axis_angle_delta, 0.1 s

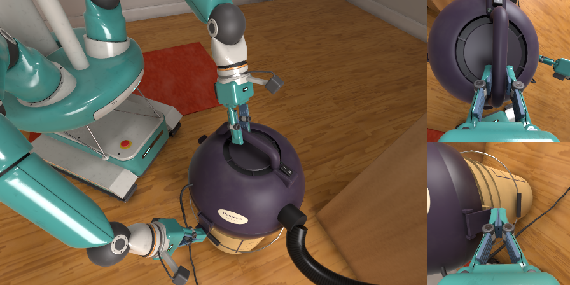R 650 -308 349, 49 49 -73, -23 -73 -65, 0. L 672 -105 537, 34 -31 -89, -30 -93 21, 20. Camera 739 -441 938, -23 57 -79, 92 40 1

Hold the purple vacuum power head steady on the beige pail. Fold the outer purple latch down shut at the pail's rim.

right position: 0.3 0.8 -0.7; rotation: 0.97 0.16 0.18 0.1
left position: 0.0 0.0 0.1; rotation: -0.31 -0.87 0.39 0.2; gripper: 0.0
